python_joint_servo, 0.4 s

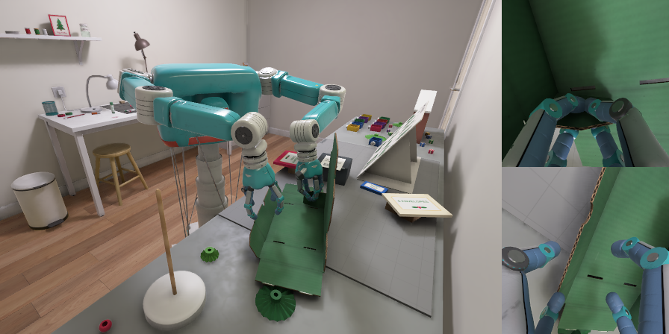R joints 91 15 -78 42 -83 75 -164, 601 -16 89, 6 18 -98, 89 44 14, 70, tips 0 -42 123, 42 0 123, 0 42 123, -42 0 123. L joints 78 42 -78 87 -110 79 -34, 552 183 40, 22 10 -97, -12 -98 -13, 1, tips 0 7 122, 7 0 122, 0 -7 122, -7 0 123. Torso joints 384. Base. Camera 1085 -283 464, -82 38 -43, 42 91 2
right.servo_j([1.588, 0.260, -1.362, 0.728, -1.442, 1.308, -2.854])
right.gripper.move(0.070)
right.move_thumb(0.000, -0.042, 0.123)
right.move_index(0.042, 0.000, 0.123)
right.move_middle(0.000, 0.042, 0.123)
right.move_ring(-0.042, 0.000, 0.123)
left.servo_j([1.359, 0.728, -1.355, 1.511, -1.917, 1.385, -0.601])
left.gripper.move(0.001)
left.move_thumb(0.000, 0.007, 0.122)
left.move_index(0.007, 0.000, 0.122)
left.move_middle(0.000, -0.007, 0.122)
left.move_ring(-0.007, 0.000, 0.123)
torso.move(0.384)
base.move(0.000, 0.000, 0.000)

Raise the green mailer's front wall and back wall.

right.servo_j([1.589, 0.256, -1.361, 0.719, -1.441, 1.309, -2.859])
right.move_middle(0.000, 0.041, 0.123)
left.servo_j([1.347, 0.728, -1.355, 1.506, -1.914, 1.371, -0.607])
left.gripper.move(0.000)
left.move_thumb(0.000, -0.022, 0.096)
left.move_index(-0.032, 0.000, 0.079)
left.move_middle(0.000, 0.031, 0.079)
left.move_ring(0.032, 0.000, 0.079)
